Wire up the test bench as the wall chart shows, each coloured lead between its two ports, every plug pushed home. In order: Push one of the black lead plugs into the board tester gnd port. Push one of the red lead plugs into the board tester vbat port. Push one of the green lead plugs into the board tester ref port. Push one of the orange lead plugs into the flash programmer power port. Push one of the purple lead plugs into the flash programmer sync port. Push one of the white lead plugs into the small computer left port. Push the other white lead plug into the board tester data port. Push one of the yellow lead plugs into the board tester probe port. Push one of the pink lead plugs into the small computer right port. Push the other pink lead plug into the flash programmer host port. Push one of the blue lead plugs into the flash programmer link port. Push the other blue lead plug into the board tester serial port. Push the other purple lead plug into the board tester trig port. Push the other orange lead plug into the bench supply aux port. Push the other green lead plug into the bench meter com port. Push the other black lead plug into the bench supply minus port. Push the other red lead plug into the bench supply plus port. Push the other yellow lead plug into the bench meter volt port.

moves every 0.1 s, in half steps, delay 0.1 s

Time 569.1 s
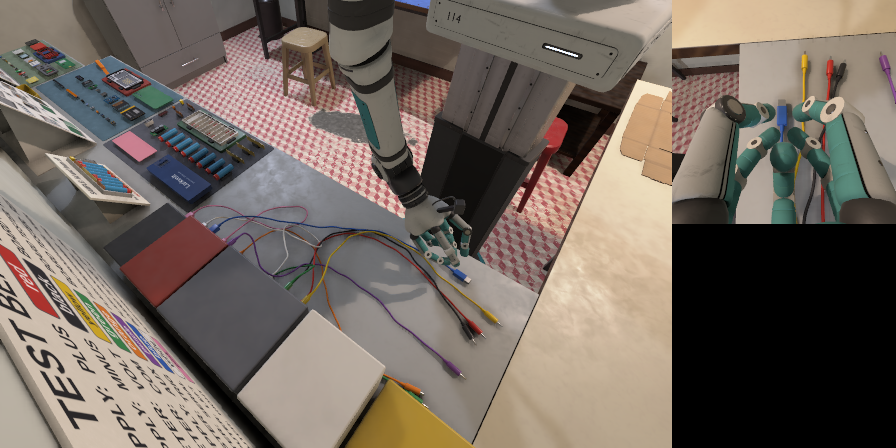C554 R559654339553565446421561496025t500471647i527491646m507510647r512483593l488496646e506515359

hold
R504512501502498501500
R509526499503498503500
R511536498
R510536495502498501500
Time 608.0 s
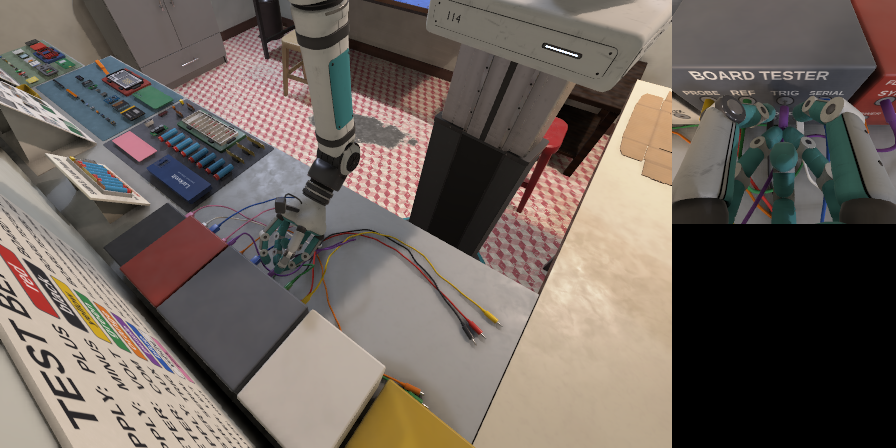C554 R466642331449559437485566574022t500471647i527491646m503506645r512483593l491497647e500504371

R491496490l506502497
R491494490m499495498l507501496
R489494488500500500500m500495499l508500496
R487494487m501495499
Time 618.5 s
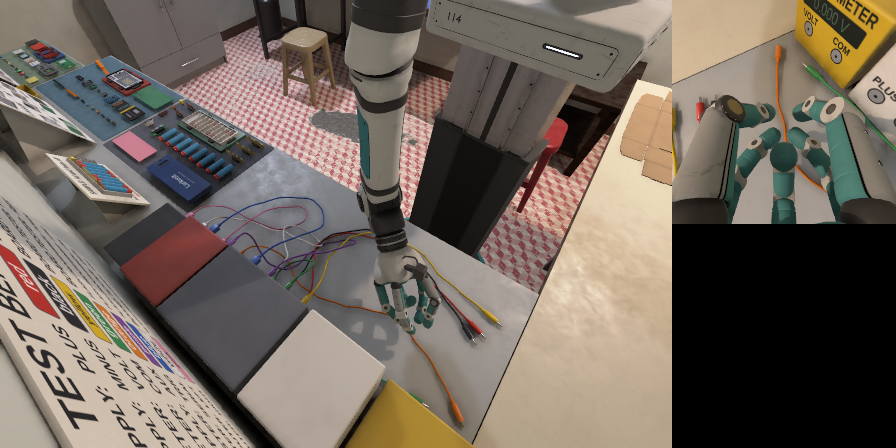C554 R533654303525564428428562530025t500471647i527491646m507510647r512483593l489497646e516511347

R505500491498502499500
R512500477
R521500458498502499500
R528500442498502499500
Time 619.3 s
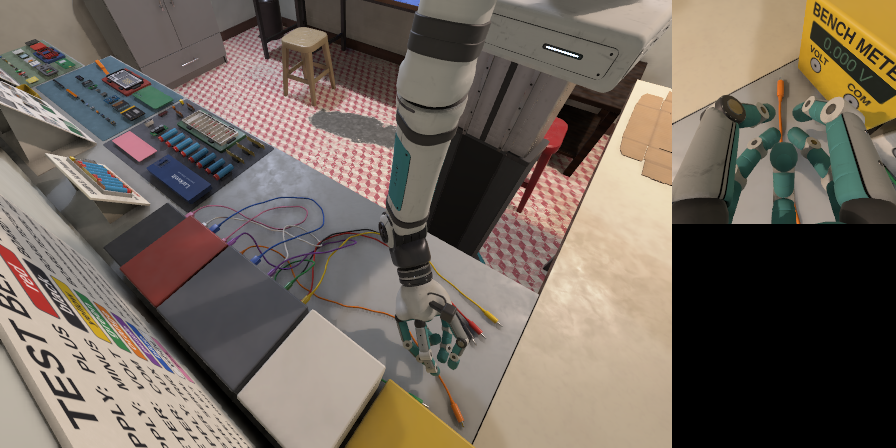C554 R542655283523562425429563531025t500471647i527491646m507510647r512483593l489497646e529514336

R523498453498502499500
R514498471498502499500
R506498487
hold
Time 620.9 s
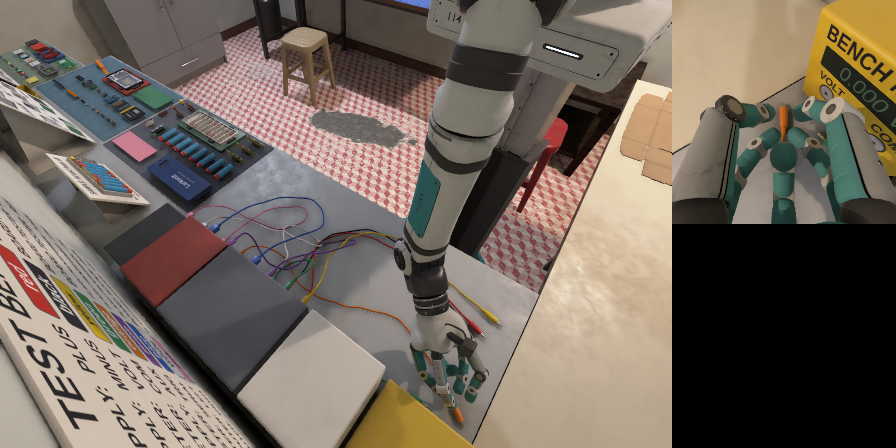C554 R546659272522561424430564531025t500471647i527491646m507510647r512483593l489497646e538518331

R503524492
R502514494
R501508498
R501506503
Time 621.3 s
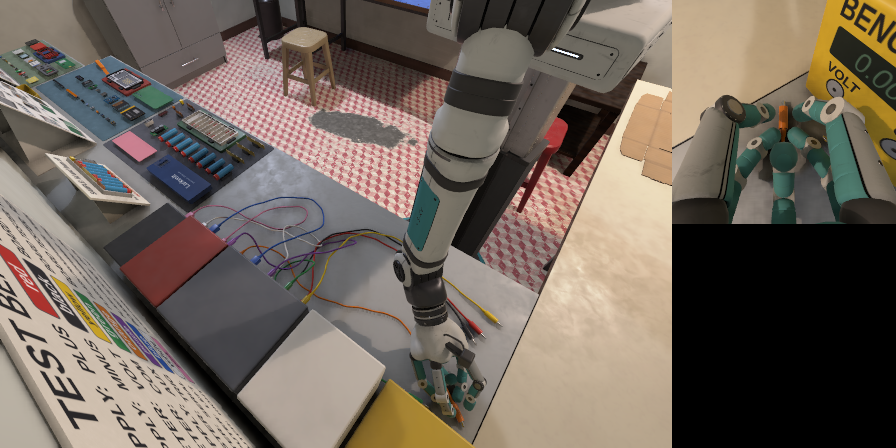C554 R547664270523561424430564531025t500471647i527491646m507510647r512483593l489497646e539524331

Rm499501500l499500501
Rm498503501
Rm496504501l498502501
Rm497505501l496503502
Rm493500499l502506499
hold
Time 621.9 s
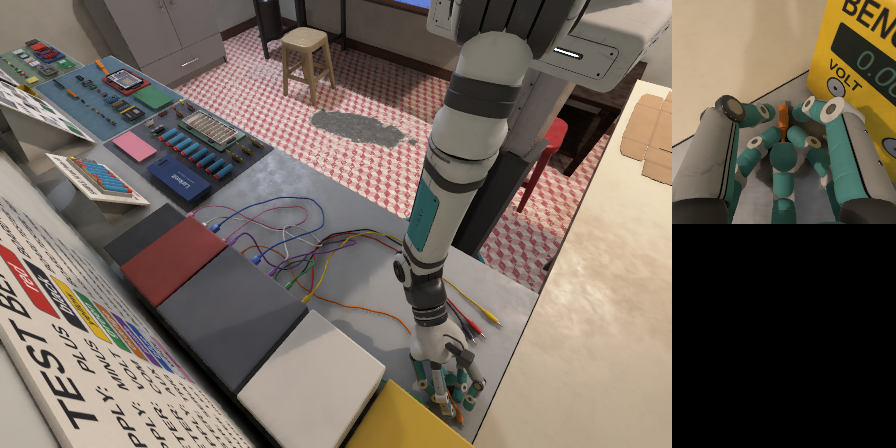C554 R547664270523561424430564531025t500471647i527491646m508508646r512483593l490496646e539525331

Rl502506499
Rm494500499l502505499
hold
hold
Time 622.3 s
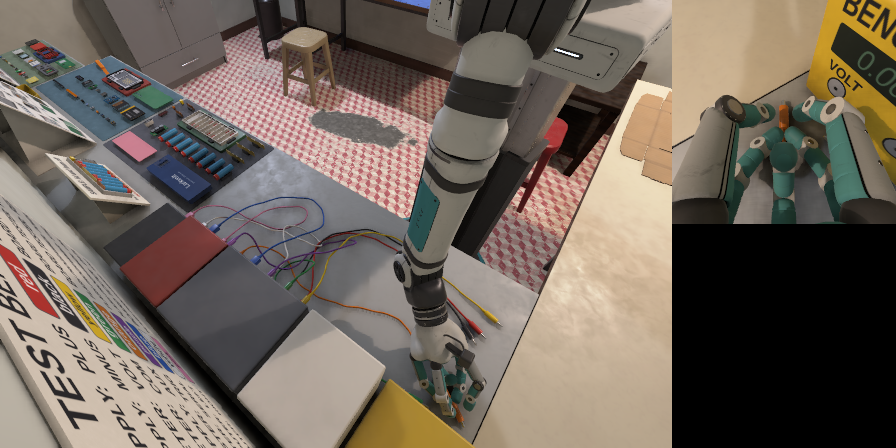C554 R547664270523561424430564531023t500471647i527491646m505507646r512483593l492498646e539525331

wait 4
R501496503
R501488503
R499478502m499497499l503500499
R499470502
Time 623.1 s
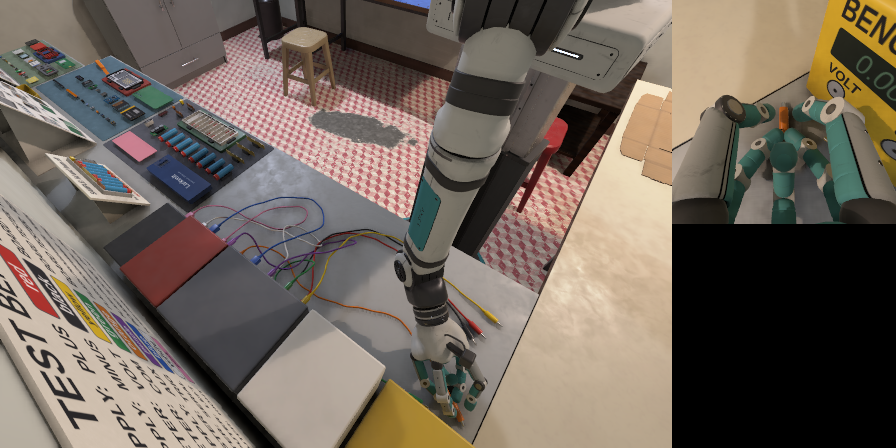C554 R547663270523561424430564531024t500471647i527491646m503509646r512483593l491500646e539524331

R499474504
R501480503m499498499l503500499
Rl502501499
R499494502
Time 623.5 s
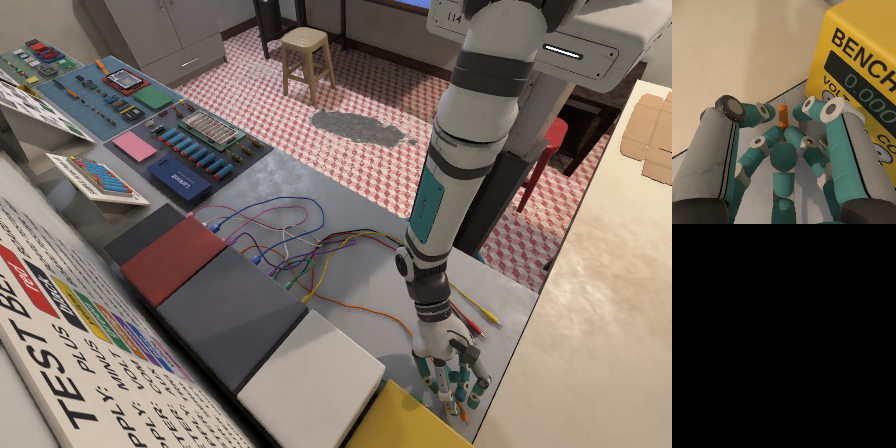C554 R547658270523561424430564531023t500471647i527491646m505506647r512483593l492497647e539519331

hold
hold
hold
hold
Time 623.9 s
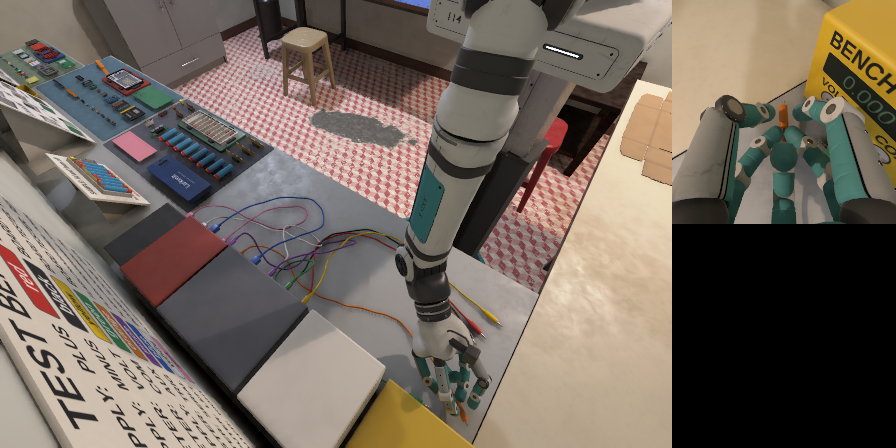C554 R547658270523561424430564531023t500471647i527491646m505506647r512483593l492497647e539519331

hold
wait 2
R499498504500504500500
R497496508500508500500
R494494513500514500500
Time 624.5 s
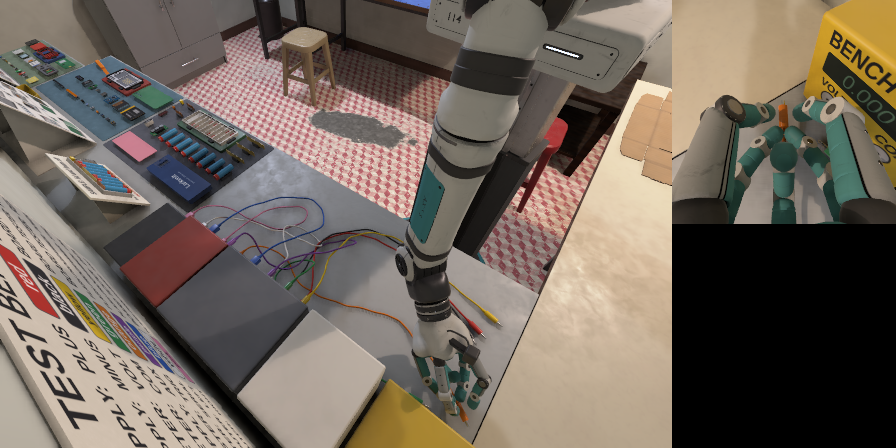C554 R547658270522561424430564532023t500471647i527491646m505506647r512483593l492497647e539519330

R490492516499520502500
R489492520497528501500
R488492523498532499500
R485490526498536499500
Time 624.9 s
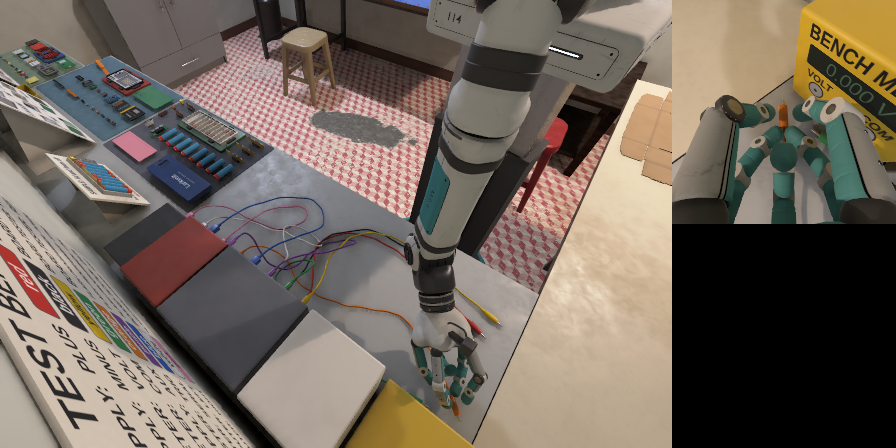C554 R545657273511561422435564541023t500471647i527491646m505506647r512483593l492497647e541517330

R480490527499538502500
R477490530499538502500
R473490535497538501500
R466490543497538501500
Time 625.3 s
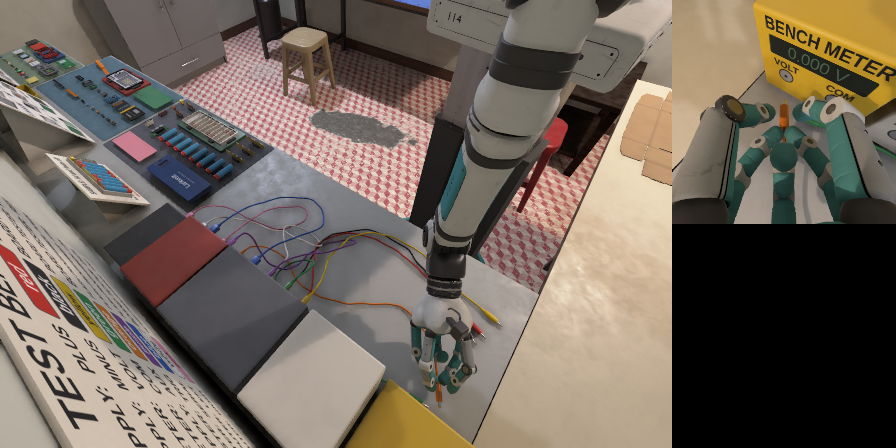C554 R540655278489561421448564557023t500471647i527491646m505506647r512483593l492497647e546515328

R460492550500538500500
R454492554500538500500
R449494556499538502500
R446496560499536502500
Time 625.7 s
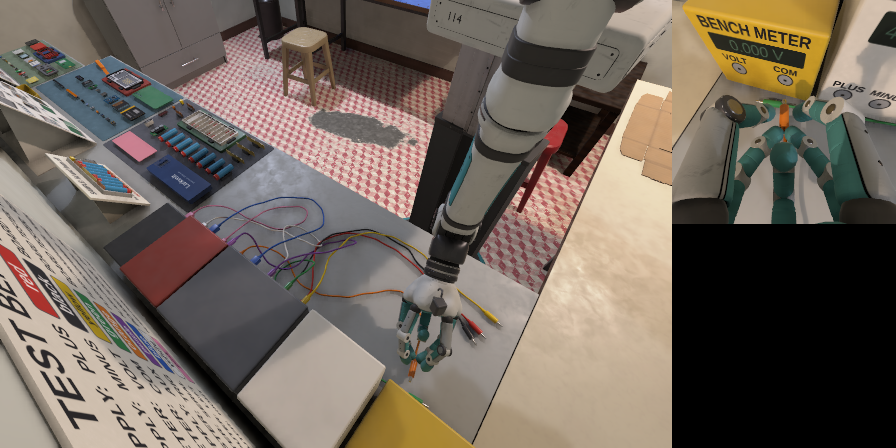C554 R530654288468560427466565568023t500471647i527491646m505506647r512483593l492497647e548515327

R441496560497530501500
R437498559499526502500
R433500553499520502500
R435502541500514500500
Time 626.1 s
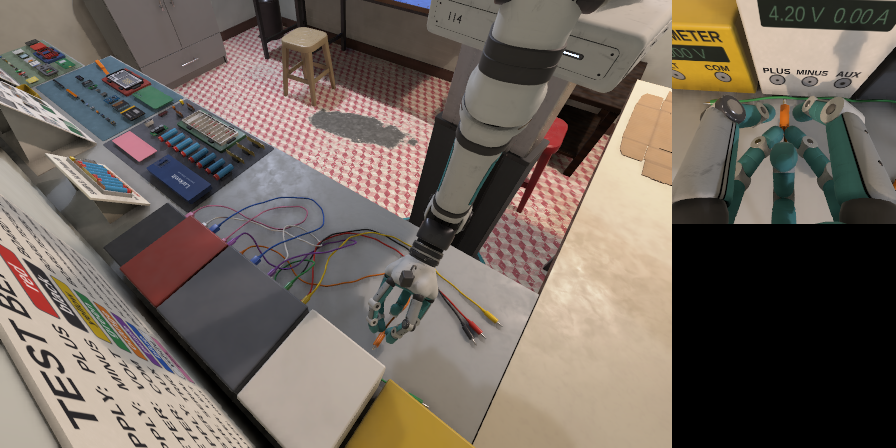C554 R517653301452560436482565574023t500471647i527491646m505506647r512483593l492497647e542515329

R439504530500510500500
R448502516
R458502505
R473500499500502500500
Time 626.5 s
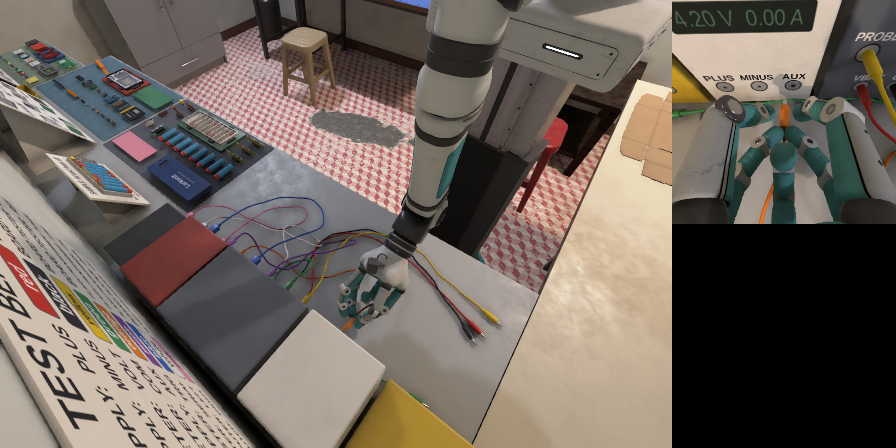C554 R504654307447559439487565575023t500471647i527491646m505506647r512483593l492497647e531516335

R486498497
R494498498
hold
hold
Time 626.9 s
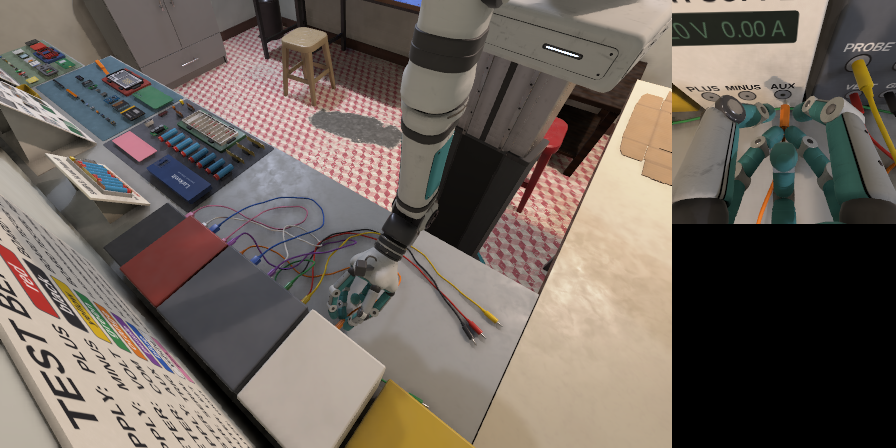C554 R500655306447560440488565575023t500471647i527491646m505506647r512483593l492497647e529516337

hold
R500498500
R499498496
R499498496
R499498496
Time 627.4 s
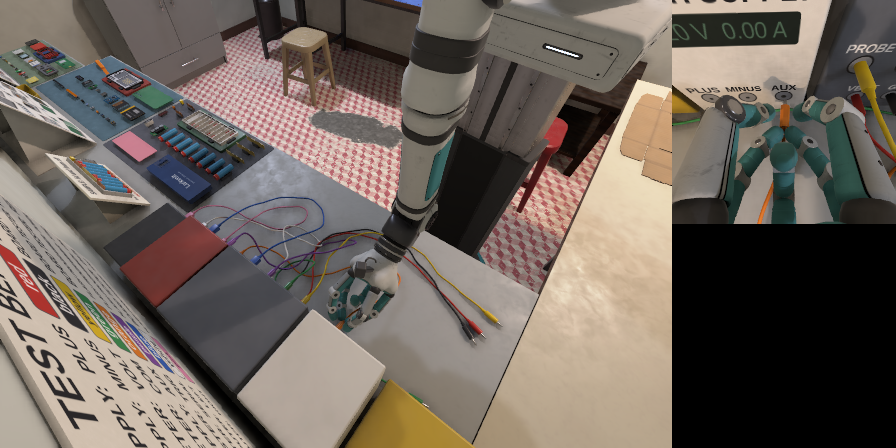C554 R500655305447560440488565575023t500471647i527491646m505506647r512483593l492497647e529516336

R498498495
R497498497
R496498499
R496498499
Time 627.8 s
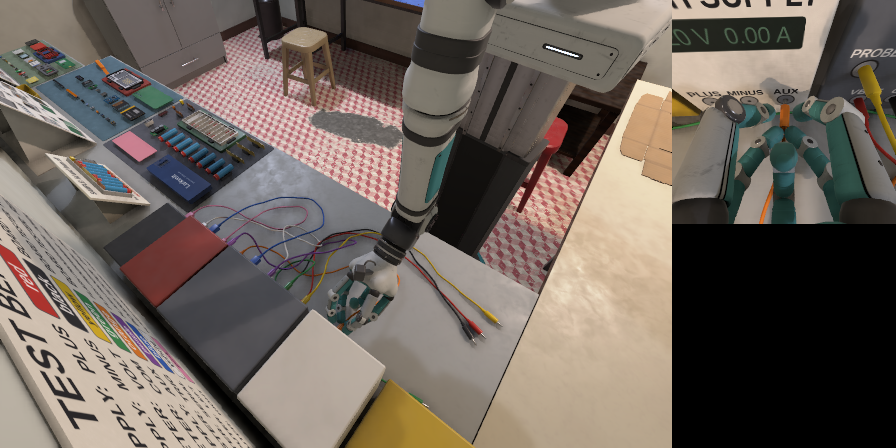C554 R500655304447560440488565575023t500471647i527491646m505506647r512483593l492497647e529516336

R494496498l503501498
Rl505501497
R497498497m498497498l506501496
Rm498495497l508500496
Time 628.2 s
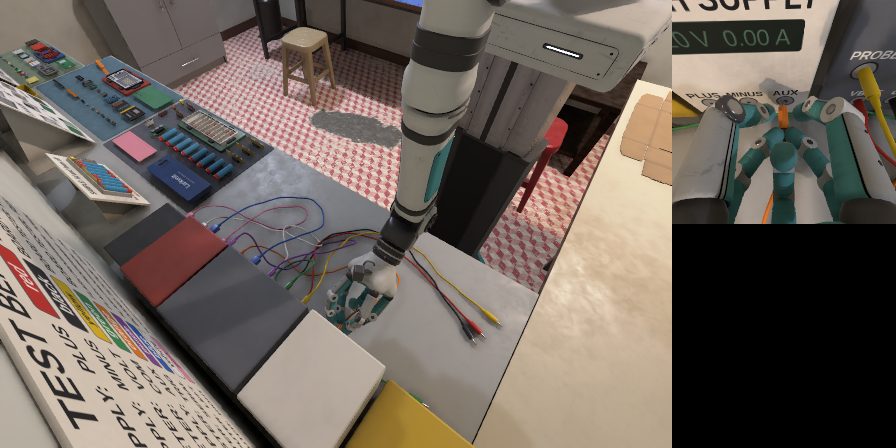C554 R499655304447560440488565575023t500471647i527491646m505507647r512483593l492498646e529516336

R496498499m497494496
Rm497493496l507499497
hold
R498496499l507499497
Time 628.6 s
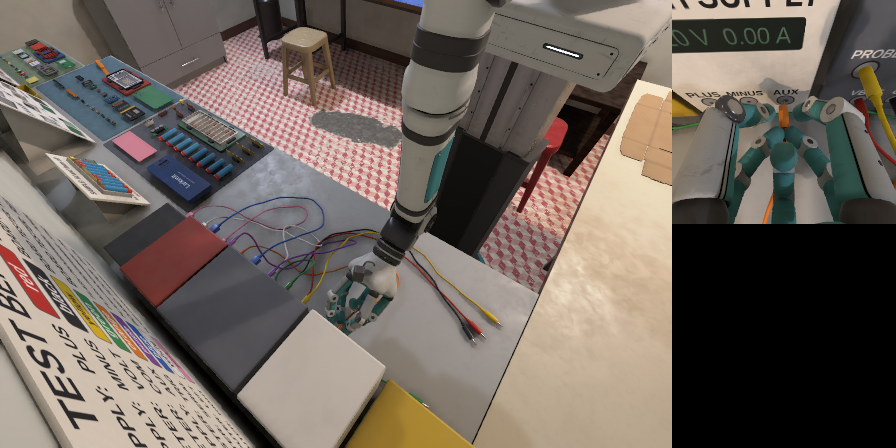C554 R499655304447560440488565575023t500471647i527491646m505506646r512483593l493497646e529516336

R499496502
R501498504
R504498508
R504498508m496501499
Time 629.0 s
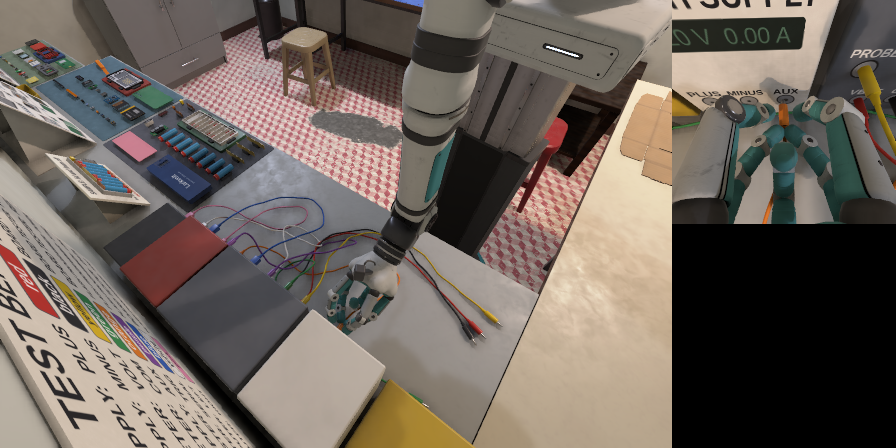C554 R500655304447560440488565575022t500471647i527491646m506504646r512483593l495496646e529516336

R504498508m494502499l506501497
Rm494501498l506500497
Rm493500497
R501498503m492497496
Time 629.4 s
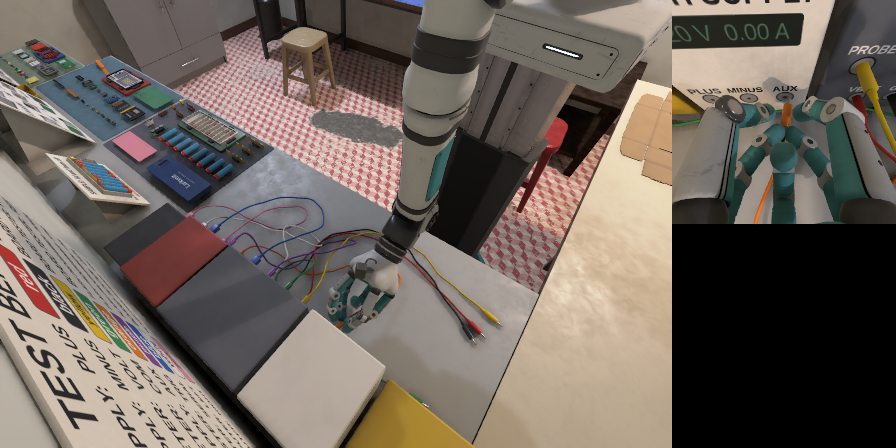C554 R500655305447560440488565575022t500471647i527491646m504507646r512483593l497495645e529516336

Rm498497498
Rm502498500
hold
Rm503499501
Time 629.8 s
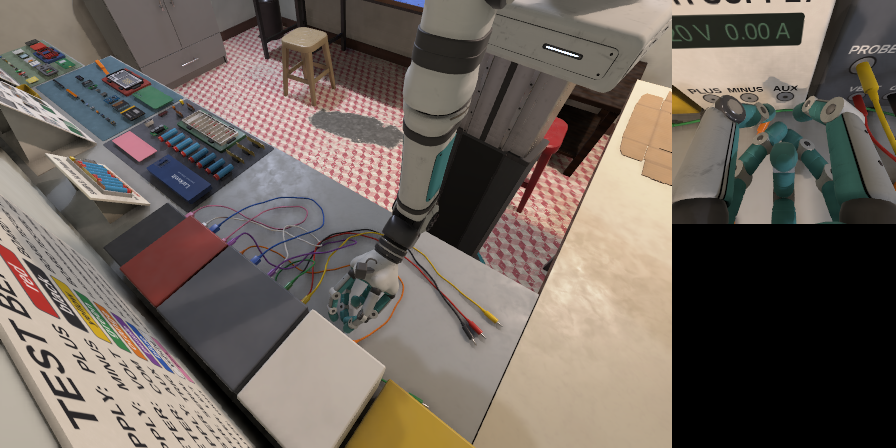C554 R500655305447560440488565575022t500471647i527491646m501507645r512483593l500493643e529516336

Rm504502501l494504502
Rl495504501
Rm503502500l495504501
Rm502501500l496502500
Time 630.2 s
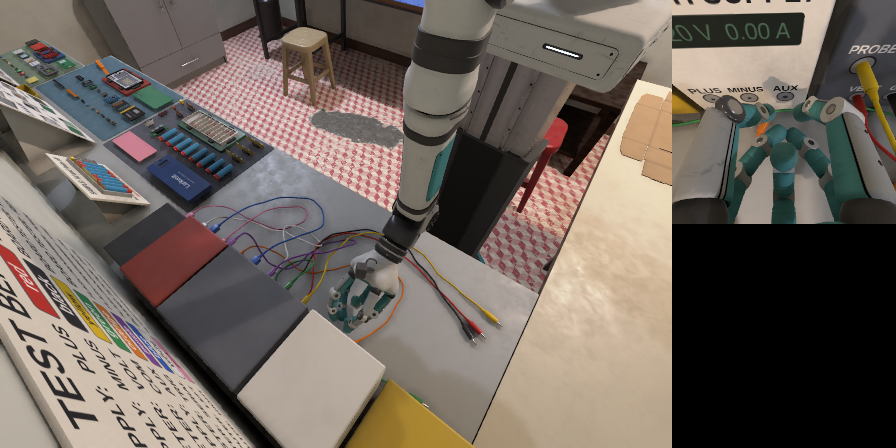C554 R500655305447560440488565575024t500471647i527491646m505509646r512483593l496497644e529516336

Rl495500501
Rl495499502
Rl495498502
hold
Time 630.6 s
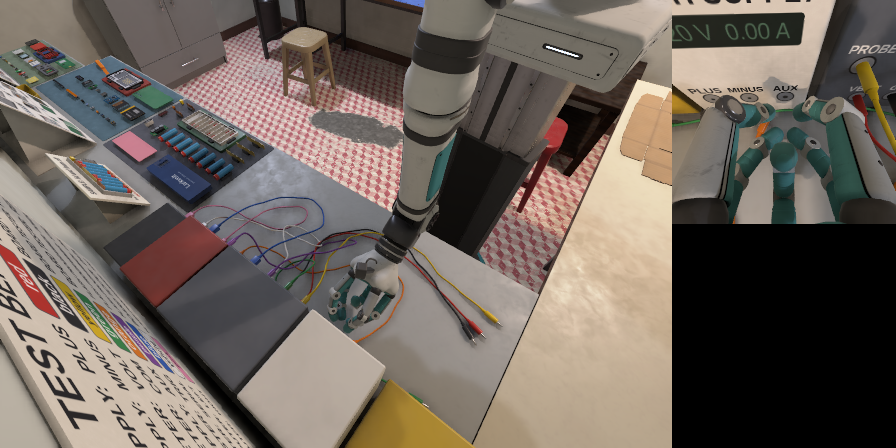C554 R500655305447560440488565575025t500471647i527491646m507509646r512483593l491497645e529516336

hold
hold
R504498499500506500500
R511500493500514500500
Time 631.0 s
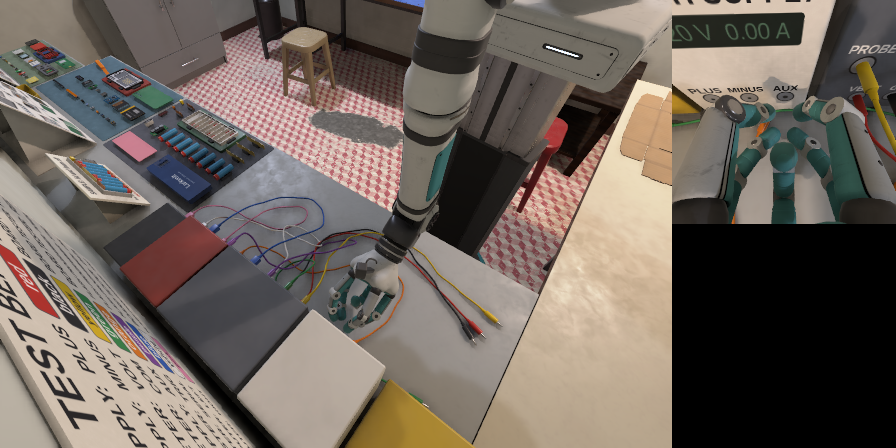C554 R500655305446560440488565575025t500471647i527491646m507509646r512483593l489496646e529516336

R520500486500524500500
R525502481501532498500
R529500478501536498500
R528500480503534499500
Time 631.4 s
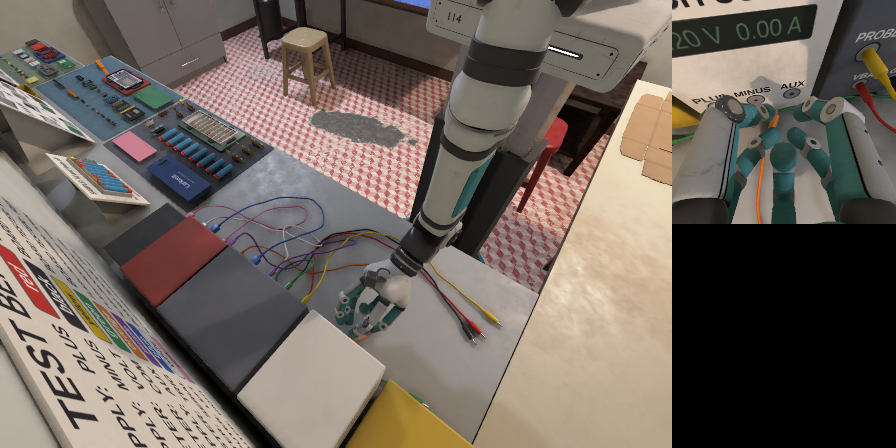C554 R504656302437560452503565576025t500471647i527491646m507509646r512483593l489496646e540516330

R522500484503528499500
R514500490501520498500
hold
R502498501
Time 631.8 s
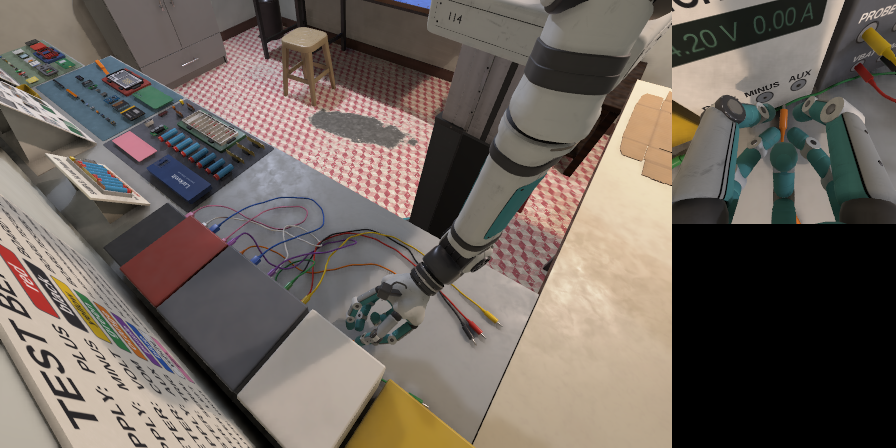C554 R508656299430561464518564575025t500471647i527491646m507509646r512483593l489496646e553516325

hold
hold
R500510500500504500500
R498522499499506502500
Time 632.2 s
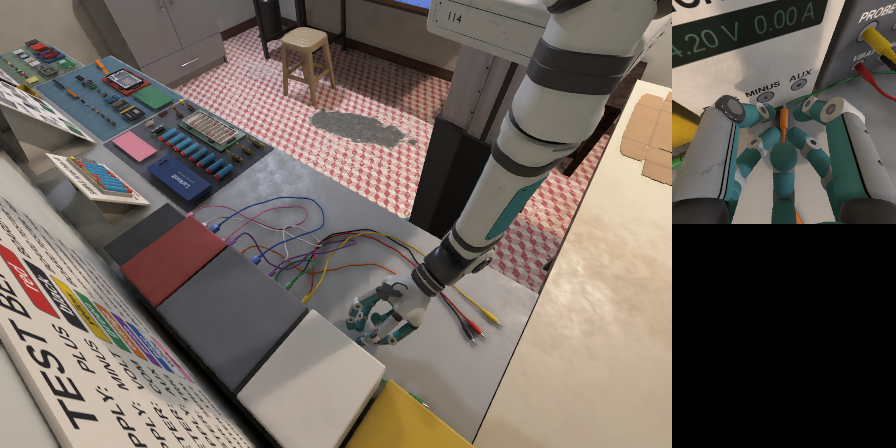C554 R508656298429561465518564575025t500471647i527491646m507509646r512483593l489496646e553516325

R496530499499506502500
R494530498499504502500
R492522497
R492514499
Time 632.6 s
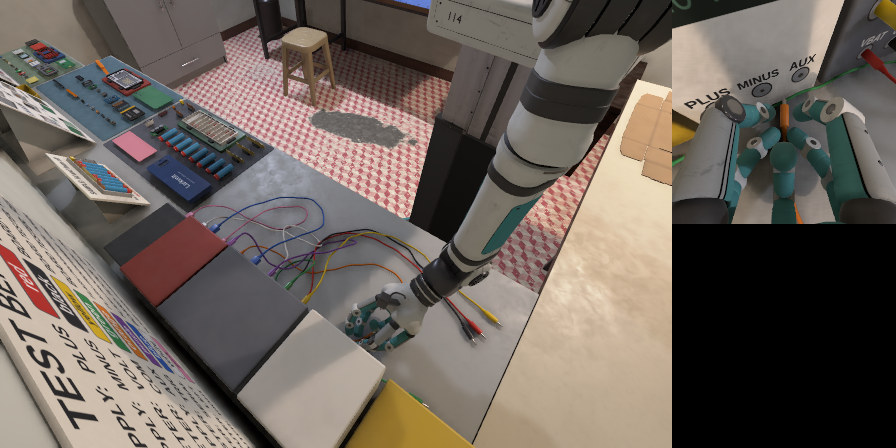C554 R507663298427560467520564574025t500471647i527491646m507509646r512483593l489496646e554522325

R496508501
R499504502
R499502502m500502501l499501501
Rm500504502l498503501
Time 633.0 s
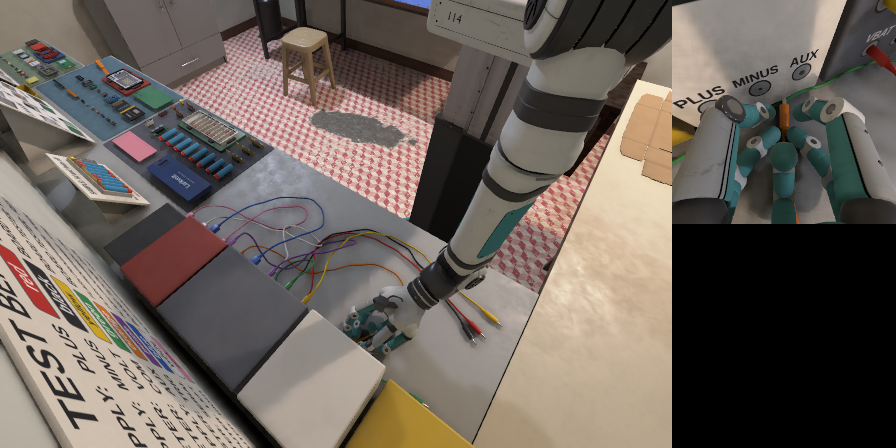C554 R506664297427560467520564574025t500471647i527491646m508508646r512483593l490495646e554525325

Rm498505502l497505501
Rm498506502l495504502
Rm498507502
Rm493500499l502506499
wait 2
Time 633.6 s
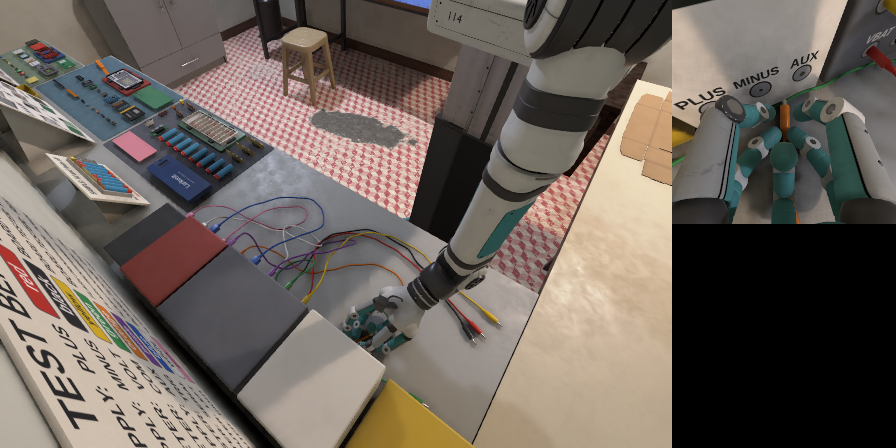C554 R506664297427560467520565574024t500471647i527491646m506508646r512483593l491497646e554525325

Rm494500499l502505499
hold
hold
hold
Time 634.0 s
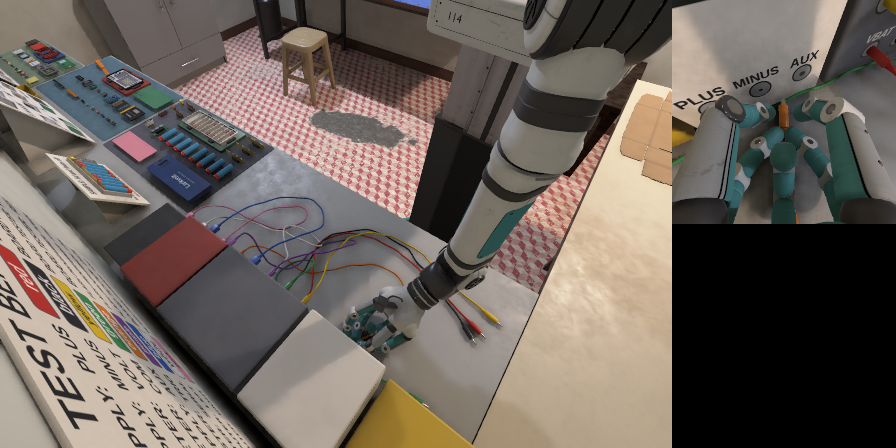C554 R506664297427560467520565574023t500471647i527491646m505506646r512483593l493498646e554525325

hold
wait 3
R502496505
R504488508
R507478511m499497499l503500499
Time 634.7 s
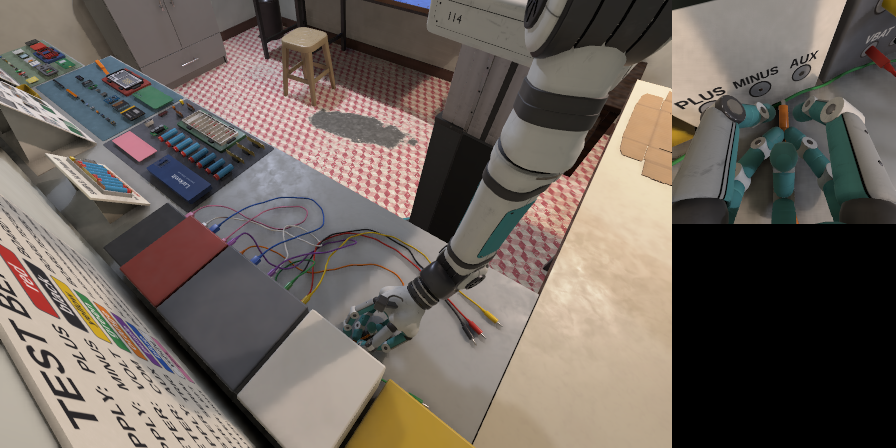C554 R507664297427560467520564574023t500471647i527491646m504508646r512483593l492499646e554525325

R508470513
R507474511m500496499l504498499
R504482508l502500499
R502490505l502501499
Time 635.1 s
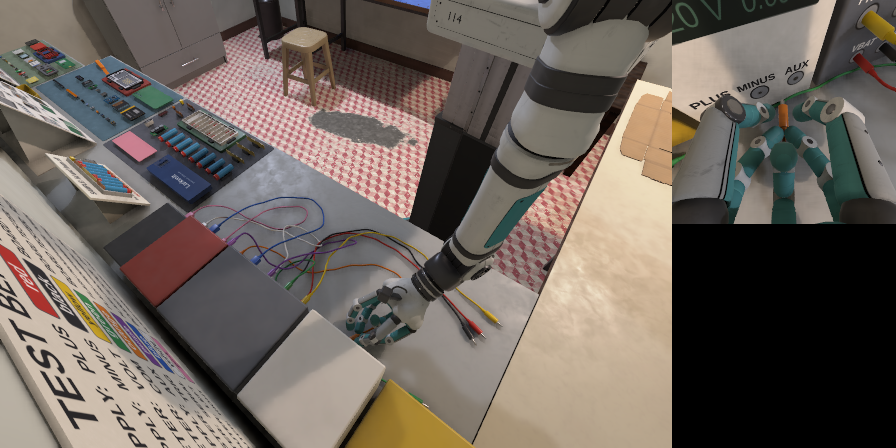C554 R508659299427560467520564574023t500471647i527491646m505506647r512483593l492497647e555520325

hold
hold
hold
hold
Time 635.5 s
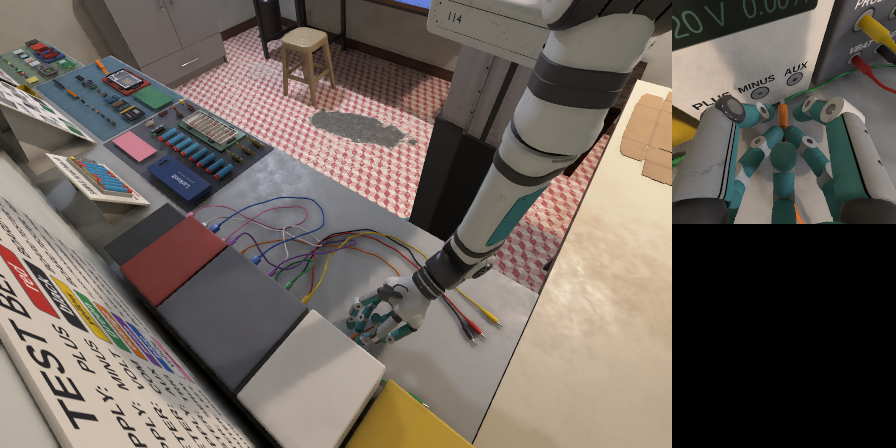C554 R508658299427560467520564574023t500471647i527491646m505506647r512483593l492497647e555519325

hold
R496496505500496500500
R491494508500490500500
R485492514498482499500
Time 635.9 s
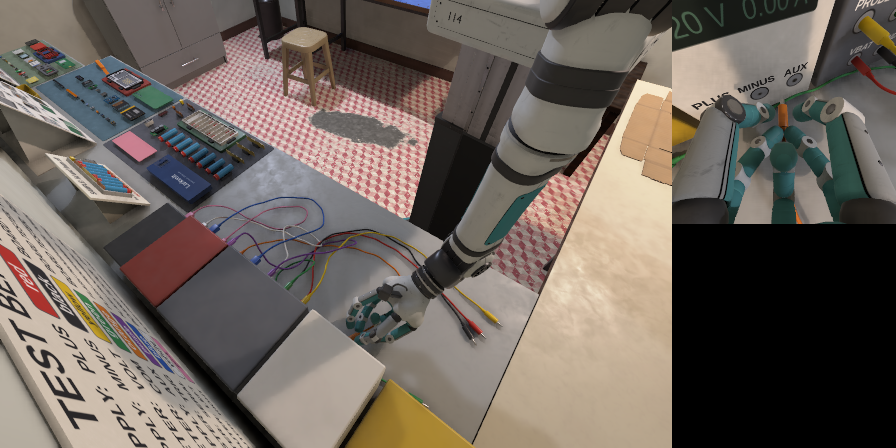C554 R508658300428560466518564574023t500471647i527491646m505506647r512483593l492497647e554518325

R481492519498476499500
R478492522500470500500
R476490521500468500500
R476490521498468499500
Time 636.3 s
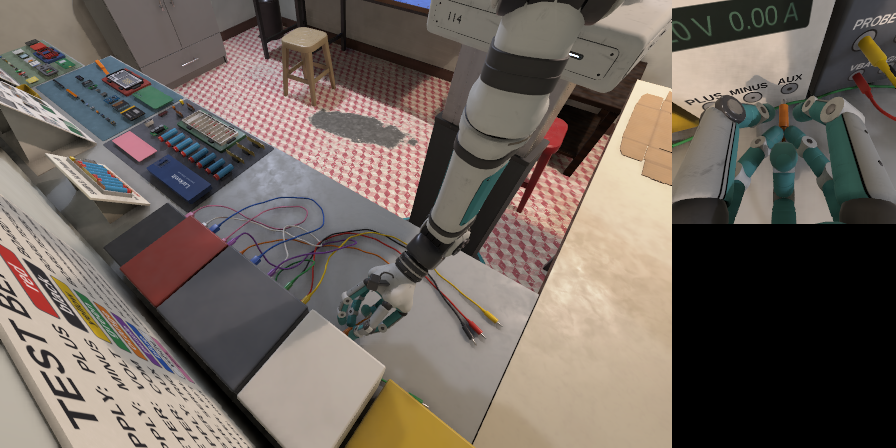C554 R504657303436560453504564577023t500471647i527491646m505506647r512483593l492497647e544517328

R478490520498470499500
R484492516500478500500
R490494509500486500500
R498496506
